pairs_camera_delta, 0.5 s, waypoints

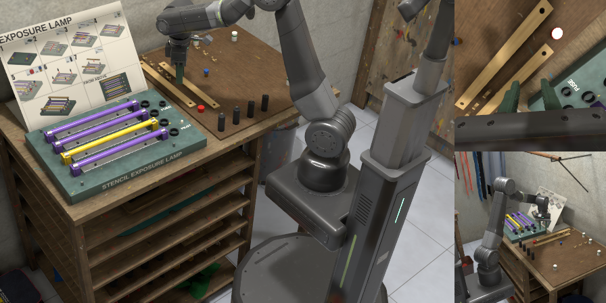R -151 -241 1852, -5 76 65, -3 65 -76, 34. Base. Camera 1135, 5 -76 -65

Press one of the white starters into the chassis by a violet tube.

position x=+80 y=-109 z=+141 rotation rx=-0.9 ry=+16.5 rz=+14.3 | base forward=+0 left=+0 turn_left=+0.0
